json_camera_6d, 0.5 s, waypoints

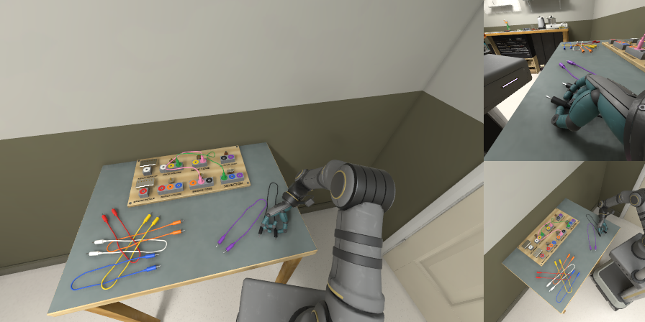R 111 249 675, -5 100 -4, -100 -5 4, 10, tips 15 23 90, 15 55 91, 5 36 62. Base. Camera 655, 0 -70 -71
{"arm": {"position": [0.111, 0.249, 0.675], "rotation": [-0.037, -0.043, -0.998, -0.998, -0.045, 0.039], "gripper": 0.010, "thumb": [0.015, 0.023, 0.090], "index": [0.015, 0.055, 0.091], "middle": [0.005, 0.036, 0.062]}, "base": [0.000, 0.000, 0.000]}

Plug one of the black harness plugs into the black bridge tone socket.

{"arm": {"position": [0.108, 0.250, 0.675], "rotation": [-0.038, -0.044, -0.998, -0.998, -0.045, 0.040], "gripper": 0.013, "thumb": [0.015, 0.022, 0.091], "index": [0.014, 0.058, 0.092], "middle": [0.004, 0.037, 0.063]}, "base": [0.000, 0.000, 0.000]}
